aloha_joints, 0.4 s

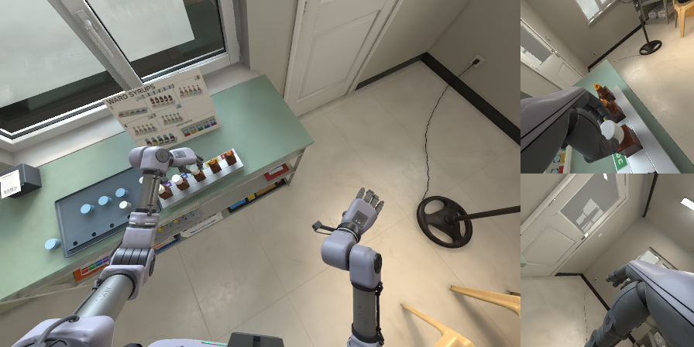R joints -26 7 135 139 58 -140, 390 -303 244, 37 -38 -85, 75 -42 52, 96, tips 15 -12 123, 26 105 124, 5 106 125, -16 106 122, -40 102 103. L joints 13 19 85 48 -77 -55, 510 321 136, 0 2 -100, -61 79 1, 26, tips 15 -27 124, 22 -68 125, 5 -67 125, -12 -43 56, -28 -40 51. Torso joints 609. Base. Camera 216 6 916, 36 4 -93, 10 -99 0
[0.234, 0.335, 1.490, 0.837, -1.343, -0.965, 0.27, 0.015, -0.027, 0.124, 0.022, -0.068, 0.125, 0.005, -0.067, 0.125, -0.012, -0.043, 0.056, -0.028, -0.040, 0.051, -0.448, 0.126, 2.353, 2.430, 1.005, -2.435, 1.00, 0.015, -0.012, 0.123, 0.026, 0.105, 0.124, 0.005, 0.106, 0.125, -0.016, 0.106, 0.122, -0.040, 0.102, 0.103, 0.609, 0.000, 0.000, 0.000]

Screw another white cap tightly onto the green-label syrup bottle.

[0.566, 0.277, 1.015, 0.851, -1.778, -1.814, 0.12, 0.017, -0.041, 0.120, 0.022, -0.061, 0.123, 0.005, -0.061, 0.122, -0.012, -0.043, 0.056, -0.027, -0.040, 0.051, -0.448, 0.129, 2.354, 2.432, 1.007, -2.435, 1.00, 0.015, -0.012, 0.123, 0.026, 0.105, 0.124, 0.005, 0.106, 0.125, -0.016, 0.106, 0.122, -0.040, 0.102, 0.103, 0.608, 0.000, 0.000, 0.000]
